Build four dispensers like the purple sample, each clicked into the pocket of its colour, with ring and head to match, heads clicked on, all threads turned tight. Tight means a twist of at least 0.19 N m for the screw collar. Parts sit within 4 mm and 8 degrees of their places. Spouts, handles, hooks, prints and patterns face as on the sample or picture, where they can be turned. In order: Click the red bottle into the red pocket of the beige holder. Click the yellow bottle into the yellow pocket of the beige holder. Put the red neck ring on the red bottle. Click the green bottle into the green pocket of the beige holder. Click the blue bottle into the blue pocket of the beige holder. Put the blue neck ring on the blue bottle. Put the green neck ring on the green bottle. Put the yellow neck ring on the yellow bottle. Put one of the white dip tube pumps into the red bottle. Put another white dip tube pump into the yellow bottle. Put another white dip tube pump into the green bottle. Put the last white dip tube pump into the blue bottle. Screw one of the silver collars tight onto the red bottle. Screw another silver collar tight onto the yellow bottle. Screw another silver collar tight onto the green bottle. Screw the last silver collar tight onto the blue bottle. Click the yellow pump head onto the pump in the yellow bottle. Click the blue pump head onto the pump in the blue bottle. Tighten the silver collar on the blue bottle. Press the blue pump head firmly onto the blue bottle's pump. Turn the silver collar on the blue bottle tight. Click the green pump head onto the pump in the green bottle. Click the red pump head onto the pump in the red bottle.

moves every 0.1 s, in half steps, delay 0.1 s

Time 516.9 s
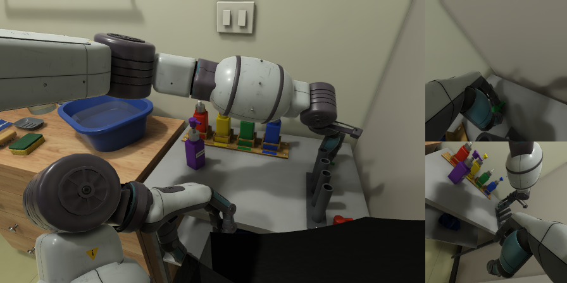C534 R496601312534592483568488573050t522523654i530593655m506593654e487626220 L586622398500600500429500430015t521462653i530424654m506427654e455538373

hold
hold
hold
L502500510
L506502517
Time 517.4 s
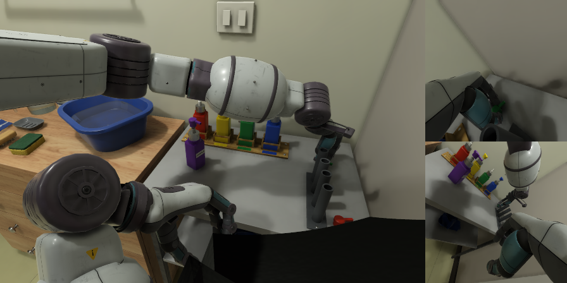C534 R496601312534592483568488573050t522523654i530593655m506593654e487626220 L585622399501600500426501432015t521462653i530424654m506427654e453539374

L505502515
L503504505
hold
L499502498
L500502500
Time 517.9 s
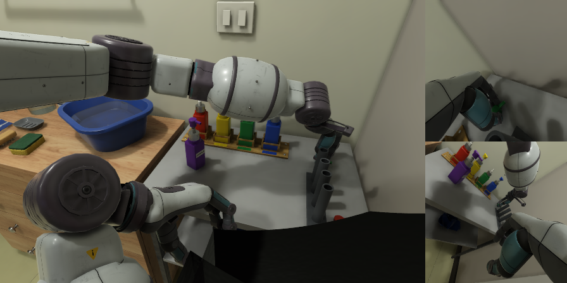C534 R496601312534592483568488573050t522523654i530593655m506593654e487626220 L585623401501600500426500432015t521462653i530424654m506427654e454539374

hold
hold
hold
Lt500496499i500503499m500502499
Lt501500500i500501500m500501500
Lt500501500i500499500m500499500
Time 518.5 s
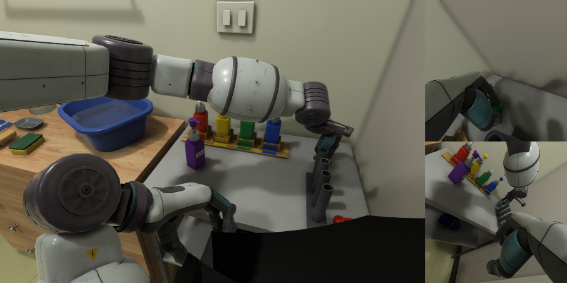C534 R496601312534592483568488573050t522523654i530593655m506593654e487626220 L585623401501600500426500432016t521462653i530424654m506427654e454539374

hold
Lt500501500i500499500m500498500
Li500498500m500498500
Lt500505500i500494500m500494500
Lt500506500i500493500m500491500
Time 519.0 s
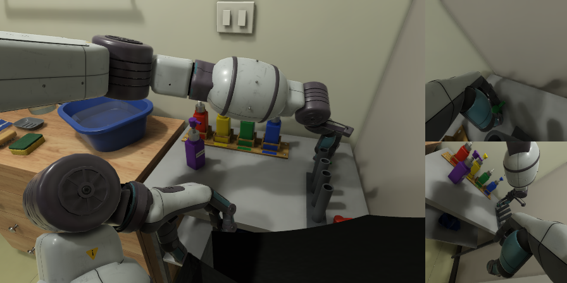C534 R496601312534592483568488573050t522523654i530593655m506593654e487626220 L585623401501600500426500432020t521464653i530422654m506425654e454539374

Lt500504500i500495500m500492500
hold
hold
L500500500500496500500
L500500500500490500500
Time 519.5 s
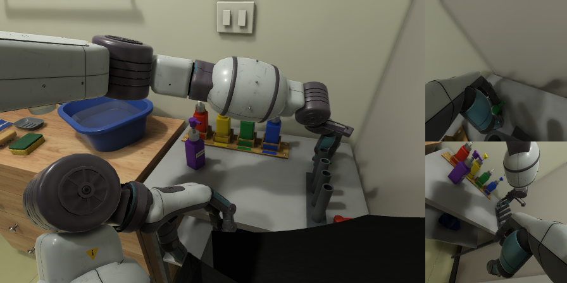C534 R496601312534592483568488573050t522523654i530593655m506593654e487626220 L585623401501600500426500432032t521469653i530416654m506416654e454539374

L500500500501482502500e514496496
L500498500499474503500
L502498499500468500500
L500500500500464500500
L500500500501464502500
